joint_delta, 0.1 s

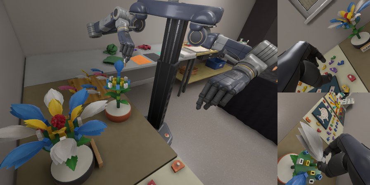R joints 48 78 -67 128 77 -77 5, 373 -67 352, 23 -4 -97, 37 93 5, 3, tips 16 34 124, 16 59 125, 7 45 63, -10 43 56, -22 42 51. L joints 87 82 -77 92 107 -51 -28, 523 379 366, 31 -15 -94, -84 41 -35, 19, tips 15 -23 125, 15 -71 126, 7 -44 74, -10 -40 66, -21 -39 59. Torso joints 679. Base. Camera 925 376 625, -70 -43 -57, -57 82 9

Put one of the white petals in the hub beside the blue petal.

R521434446478508544352497t501506498i501493498m500500500r500500500l500500500 L500500500500500500500499t500500500i500500500m500500500r500500500l500500500
